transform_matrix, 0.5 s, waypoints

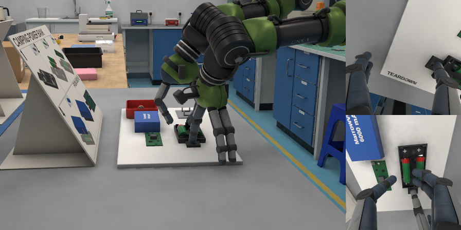R 464 132 878, 0 0 -100, -99 -15 0, 34, tips 0 -23 145, 12 27 147, -12 28 148. L 396 259 851, -1 3 -100, 47 -88 -3, 126, tips 0 75 146, 12 -74 147, -12 -74 147. Base. Camera 431 1154 1149, 5 -97 -25, -100 -5 1
right matrix: 0.146 -0.989 0.002 0.464 -0.989 -0.146 -0.001 0.132 0.002 -0.002 -1.000 0.878; gripper: 0.034; thumb: 0.000 -0.023 0.145; index: 0.012 0.027 0.147; middle: -0.012 0.028 0.148
left matrix: 0.884 0.468 -0.005 0.396 0.468 -0.883 0.033 0.259 0.011 -0.032 -0.999 0.851; gripper: 0.126; thumb: 0.000 0.075 0.146; index: 0.012 -0.074 0.147; middle: -0.012 -0.074 0.147
base: 0.000 0.000 0.000

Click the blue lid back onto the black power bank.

right matrix: 0.155 -0.988 0.002 0.523 -0.988 -0.155 -0.003 0.159 0.003 -0.001 -1.000 0.874; gripper: 0.031; thumb: 0.000 -0.024 0.145; index: 0.012 0.024 0.146; middle: -0.012 0.024 0.147
left matrix: 0.882 0.469 -0.042 0.394 0.471 -0.878 0.081 0.260 0.001 -0.092 -0.996 0.840; gripper: 0.117; thumb: 0.000 0.068 0.148
base: 0.000 0.000 0.001
